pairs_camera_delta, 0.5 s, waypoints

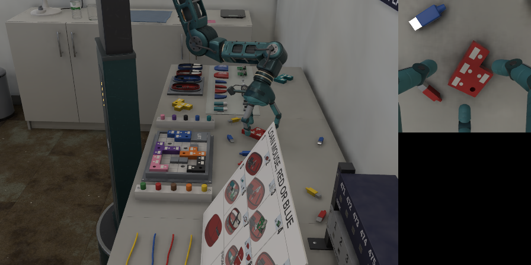R 191 -19 1416, 0 88 47, 68 -34 65, 80, tips 0 -48 152, 42 24 152, -42 24 152. Base. Camera 687, 0 -88 -47

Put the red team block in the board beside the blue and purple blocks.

position x=+0 y=+7 z=+3 grip=-11 thumb thumb_x=+0 thumb_y=+8 thumb_z=+0 index index_x=-7 index_y=-4 index_z=+0 middle middle_x=+7 middle_y=-4 middle_z=+0 | base forward=+0 left=+0 turn_left=+0.0
